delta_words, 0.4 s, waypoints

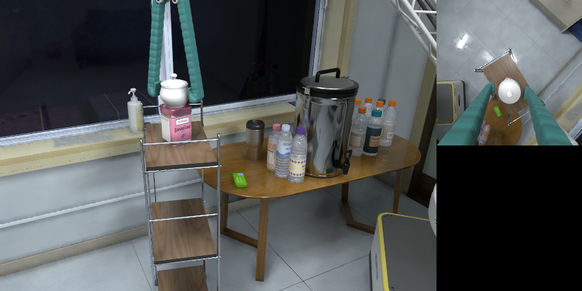R -127 298 1065, 0 100 0, -88 0 47, 116. Camera 737, 0 40 91, 100 0 0

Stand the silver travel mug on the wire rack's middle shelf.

R right 5 up 33 away 14 ccw 1 open 9
